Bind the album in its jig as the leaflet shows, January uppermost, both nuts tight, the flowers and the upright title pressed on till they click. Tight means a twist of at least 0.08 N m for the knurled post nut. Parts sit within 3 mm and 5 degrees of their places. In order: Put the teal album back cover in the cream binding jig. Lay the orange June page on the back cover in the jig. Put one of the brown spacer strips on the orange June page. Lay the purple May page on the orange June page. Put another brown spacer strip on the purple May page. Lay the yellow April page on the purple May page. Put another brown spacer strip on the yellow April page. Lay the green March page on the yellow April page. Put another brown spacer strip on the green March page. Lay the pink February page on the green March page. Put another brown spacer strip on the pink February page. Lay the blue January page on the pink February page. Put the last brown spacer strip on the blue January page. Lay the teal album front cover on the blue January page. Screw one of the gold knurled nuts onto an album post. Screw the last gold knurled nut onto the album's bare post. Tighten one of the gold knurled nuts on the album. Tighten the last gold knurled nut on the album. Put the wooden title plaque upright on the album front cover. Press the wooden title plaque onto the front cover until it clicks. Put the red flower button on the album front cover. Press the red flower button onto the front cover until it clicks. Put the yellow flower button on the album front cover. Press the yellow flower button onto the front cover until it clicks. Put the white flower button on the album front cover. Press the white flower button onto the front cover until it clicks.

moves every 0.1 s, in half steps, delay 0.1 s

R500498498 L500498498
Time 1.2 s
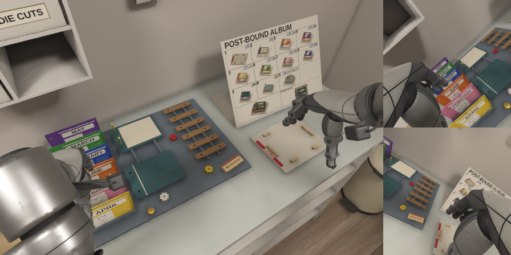C548 R562604336500600500464500593104t509490633i525612635m507613635r489613631e648588291 L453615312500600500536500407103t509510633i525388635m507387635r489387631e407590222

L494498496
L485498491
L473498485
L459498480
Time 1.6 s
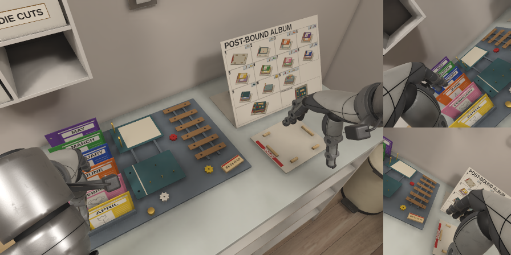C548 R562604336500600500464500593104t509490633i525612635m507613635r489613631e648588291 L451615311500600500536500407103t509510633i525388635m507387635r489387631e406590221

L445498477
L434498474
L436500471
L443498475
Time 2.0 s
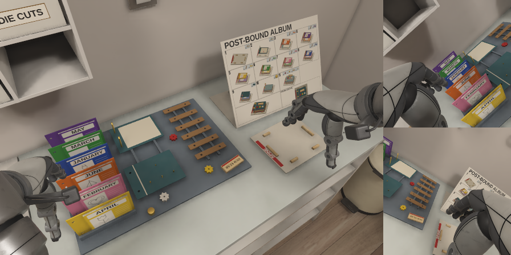C548 R562604336500600500464500593104t509490633i525612635m507613635r489613631e648588291 L439615306500600500536500407103t509510633i525388635m507387635r489387631e401590212

L457498480
L471498488
L483500491
hold
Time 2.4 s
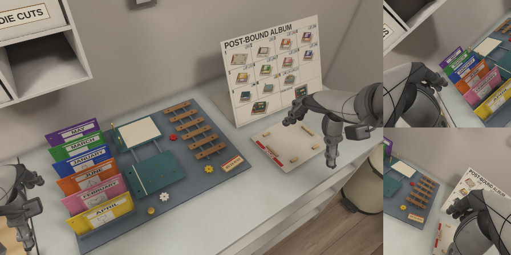C548 R562604336500600500464500593104t509490633i525612635m507613635r489613631e648588291 L430615303500600500536500407103t509510633i525388635m507387635r489387631e398589204

hold
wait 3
L500496496
hold
hold
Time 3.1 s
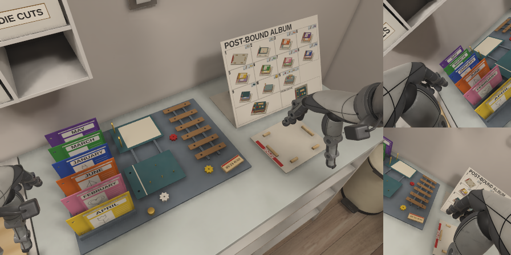C548 R562604336500600500464500593104t509490633i525612635m507613635r489613631e648588291 L430615302500600500536500407103t509510633i525388635m507387635r489387631e397589203

hold
B502497504
B506489514
L502498500 B512479527
B519470540
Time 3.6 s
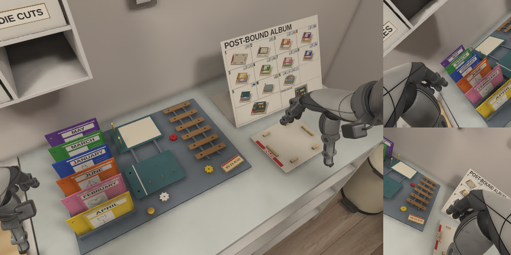C548 R560604337500600500462500593104t509490633i525612635m507613635r489613631e647588294 L429614301500600500538500407103t509510633i525388635m507387635r489387631e398589202

B524462551
B529454561
B533450568
B535447572
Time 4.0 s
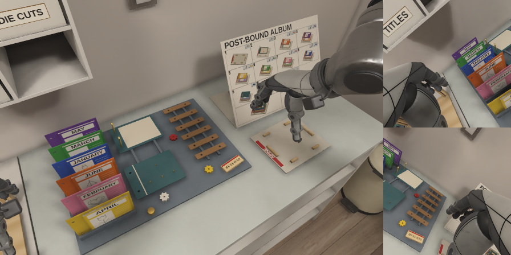C548 R546604353500600500449500586104t509490633i525612635m507613635r489613631e638588323 L421615298500600500551500414103t509510633i525388635m507387635r489387631e406589195

B535446573
B534448572
B532451568
B528456560
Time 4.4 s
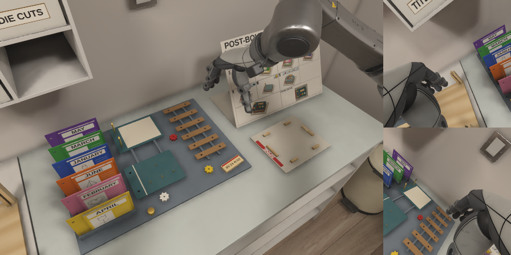C548 R520604372500600500431500572104t509490633i525612635m507613635r489613631e617588362 L411614290500600500569500428103t509510633i525388635m507387635r489387631e418589186

B524462551
B519470540
R502496494 B512479527
B506490513
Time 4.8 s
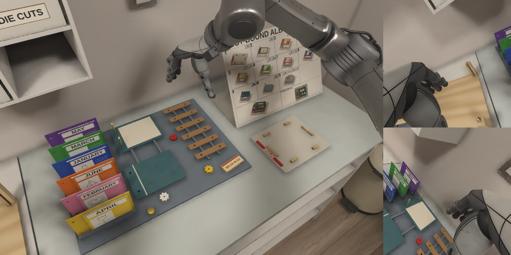C548 R500604381500600499420500561104t509490633i525612635m507613635r489613631e597588387 L405615283500600500580500439103t509510633i525388635m507387635r489387631e429589181

hold
hold
hold
hold
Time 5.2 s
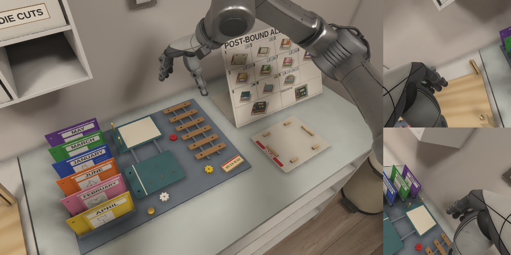C548 R497604381500600500419500559104t509490633i525612635m507613635r489613631e594588390 L404614281500600500581500441103t509510633i525388635m507387635r489387631e430589180

hold
R502494498 L502494498
R502482496e496486500 L502482496e500486504
R502468498e496472500 L502470496e500472504
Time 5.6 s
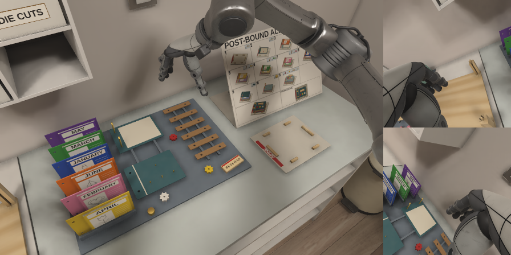C548 R497604382500600500419500559104t509490633i525612635m507613635r489613631e594588390 L404614282500600500581500441103t509510633i525388635m507387635r489387631e430589181

R502458498e496462500 L502458498e500462504
R502452498e494456500 L502450498e500456504
R502440498e492450500 L502440500e498450506
R502450498e494458500 L502450498e498458506
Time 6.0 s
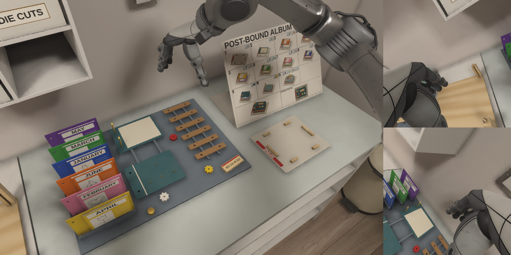C548 R497595381500600500419500559104t509490633i525612635m507613635r489613631e594580390 L404606282500600500581500441103t509510633i525388635m507387635r489387631e430580181

R502462498e496466500 L502462498e500466504
R502460498e496464500 L500460498e500464504
R502452498e494458500 L502454500e500458504
R502452498e494456500 L502452498e500456504
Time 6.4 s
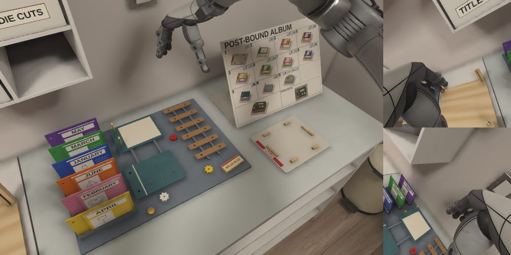C548 R497585381500600500419500559104t509490633i525612635m507613635r489613631e593570390 L404596282500600500581500441103t509510633i525388635m507387635r489387631e430571181

R502454498e496458500 L502454498e500456504
R502454498e496458500 L502454498e500458504
R502454498e496458500 L502456498e500458504
R502458498e496458500 L502458498e500460504
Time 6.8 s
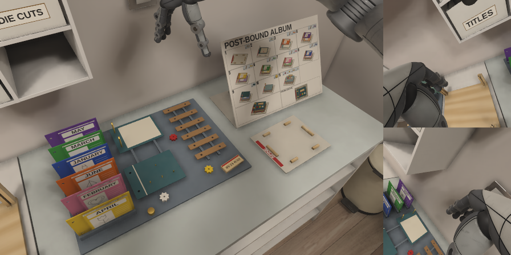C548 R497575381500600500419500559104t509490633i525612635m507613635r489613631e593560390 L404586282500600500581500441103t509510633i525388635m507387635r489387631e430561181

R502466498e498464500 L502464498e500464504
R502476498e498476500 L502476498e500476502
hold
hold
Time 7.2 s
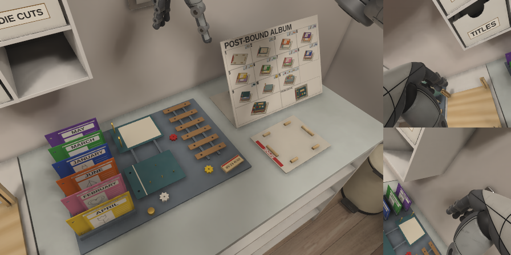C548 R497568381500600500419500559104t509490633i525612635m507613635r489613631e594552390 L404578282500600500581500441103t509510633i525388635m507387635r489387631e430553180

R500498500
hold
hold
hold
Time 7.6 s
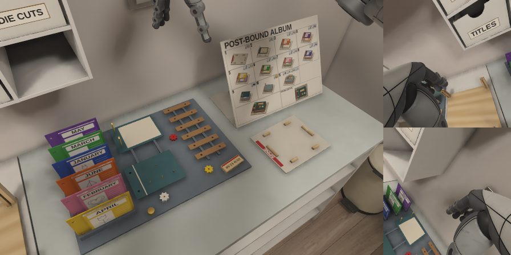C548 R497568382500600500419500559104t509490633i525612635m507613635r489613631e594552390 L404578282500600500581500441103t509510633i525388635m507387635r489387631e430553180

R502498496
R496500492498500502500
R489502487494498506500e498500500
R485506481493498510500e502500500
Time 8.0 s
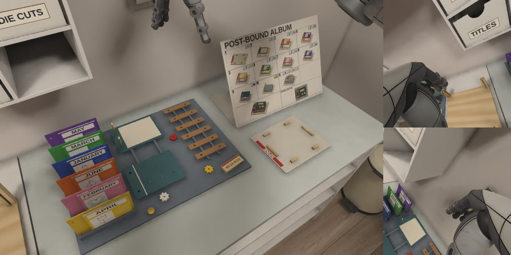C548 R496568381499600499419500559104t509490633i525612635m507613635r489613631e593552390 L404578282500600500581500441103t509510633i525388635m507387635r489387631e430553180

R482508473489498513500e502504500
R478508467485496515500e504502500
R474510461481496517500e504500500
R473512453477498519500e506500500
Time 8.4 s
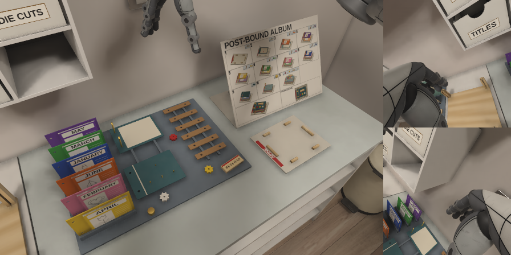C548 R490570374489599489418497557104t509490633i525612635m507613635r489613631e595552390 L404578282500600500581500441103t509510633i525388635m507387635r489387631e430553180

R471510448471498522500e506506500
R469508442465498522500e504506500
R470506436461500524500e508504500
R472500433455502527500e512502499
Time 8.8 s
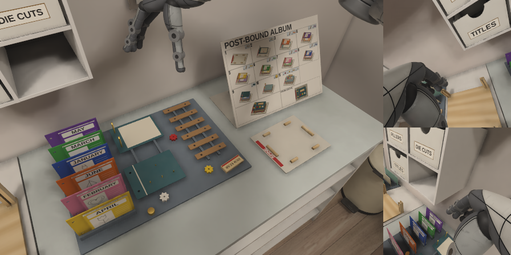C548 R483573362475591467417498556104t509490633i525612635m506613635r489613631e596552390 L404578282500600500581500441103t509510633i525388635m507387635r489387631e430553180

R476496433447504525500e512504499
R478490435441506525500e512508499
R481482441437508525500e514506499
R485476451431512524500e516504499
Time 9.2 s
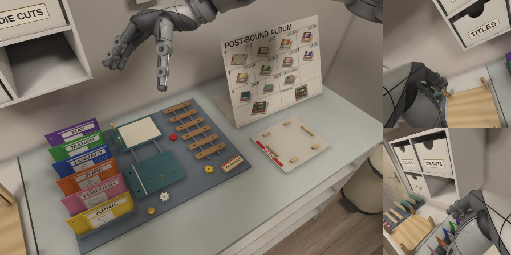C548 R476570346459566437419505559104t509490633i525612635m506613635r489613631e599552390 L404578282500600500581500441103t509510633i525388635m507387635r489387631e430553180

R488470465425516524500e518502499
R491466480421520522500e518504499
R496460496411526519500e514512497
R498452506391530516500e514518499
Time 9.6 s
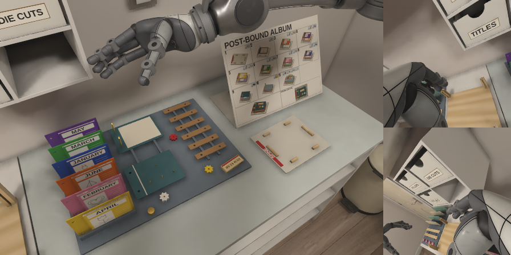C548 R473562340442516420425527560104t509490633i525612635m506613635r489613631e603551390 L404578282500600500581500441103t509510633i525388635m507387635r489387631e430553180

R503450516372530511500e504524498
R506458532362526506500e502528498
R505476550358526504500e496530498
R503498552358522504500e488536499
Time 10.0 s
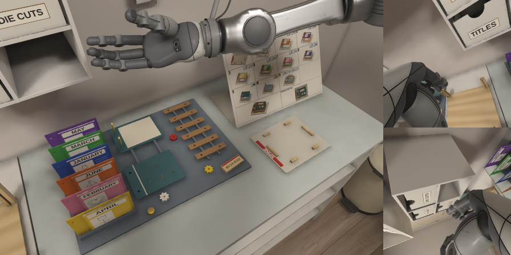C548 R473549347428447455432568528104t509490633i525612635m506613635r489613631e606554389 L404578282500600500581500441103t509510633i525388635m507387635r489387631e430553180

R499522552358518502500e480546497
R499546548358516502500e478546497
R501564546360518504500e474546495
R506580540366522503500e480546495
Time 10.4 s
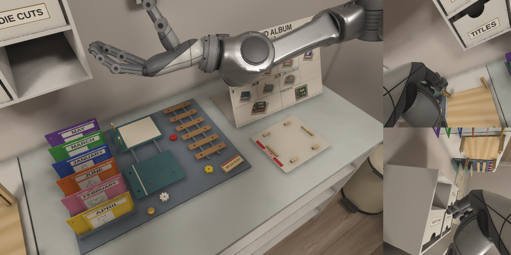C548 R472556362428439533431561461104t509490633i525612635m506613635r489613631e604561389 L404578282500600500581500441103t509510633i525388635m507387635r489387631e430553180

R512594529370524503500e480546493
R517606519372528505500e479546491
R523612509378534507500e479544491
R526614499386538506500e479540491
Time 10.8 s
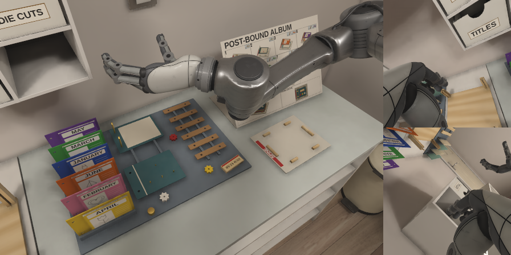C548 R475580370441498581419505441104t509490633i525612635m506613635r489613631e600571387 L404578282500600500581500441103t509510633i525388635m507387635r489387631e430553180

R531612488394540506500e483542489
R537608478402544507500e481540487
R541602472410548507500e481538487
R542596466418548505500e483536487
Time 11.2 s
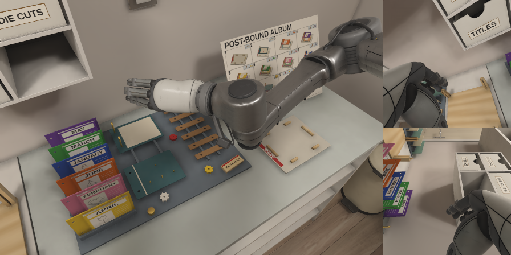C548 R483607367465559573407466482104t509490633i525612635m506613635r489613631e597580385 L404578282500600500581500441103t509510633i525388635m507387635r489387631e430553180

R542588464426548504500e485534487
R544580462436550502500e485534487
R546570461444550499500e485530487
R544560464452546499500e487524489
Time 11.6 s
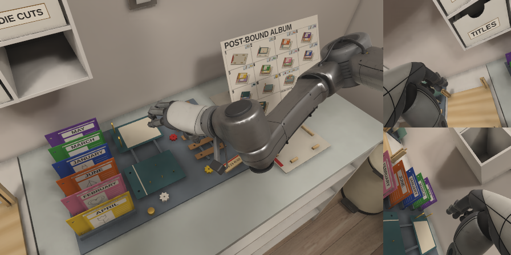C548 R493627359484590542412468535104t509490633i525612635m506613635r489613631e595587382 L404578282500600500581500441103t509510633i525388635m507387635r489387631e430553180

R542554464460544498500e489524491
R540548468466542498500e489524489
R538540470472538498500e489520491
R535532472478532497500e492516492
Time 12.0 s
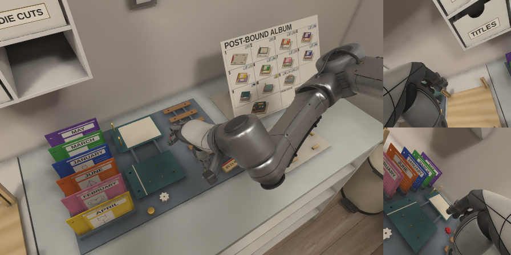C548 R502639350494598516430484569104t509490633i525612635m506613635r489613631e594593380 L404578282500600500581500441103t509510633i525388635m507387635r489387631e430553180

R531526476484528497500e492514492
R527522480486524497500e492512492
R521516485490518497500e494510494
R515510489494514496500e494506496
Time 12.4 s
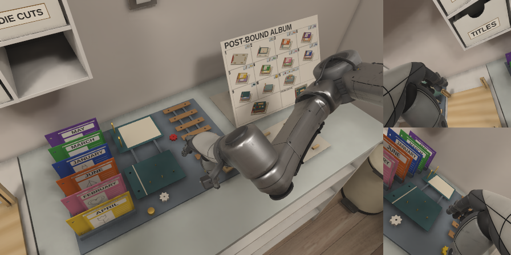C548 R509645345498600505445495584104t509490633i525612635m506613635r489613631e593596378 L404578282500600500581500441103t509510633i525388635m507387635r489387631e430553180

R512506491496510498500e494502498
hold
hold
R502498500
hold
